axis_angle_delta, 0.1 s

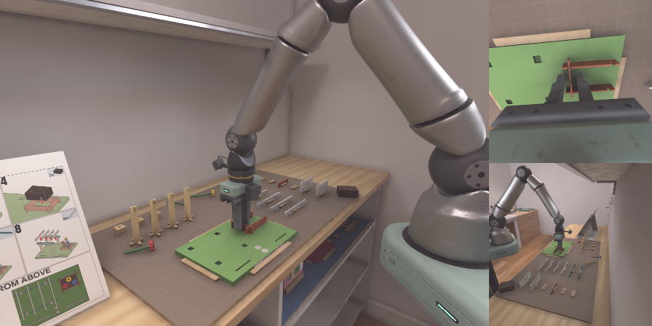R 420 -244 842, 0 0 -100, -74 -67 0, 22. Base. Camera 521 447 1202, -15 -95 -27, -99 15 0

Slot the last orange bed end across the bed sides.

position: 0.0 0.0 0.6
base: 0.0 0.0 0.0
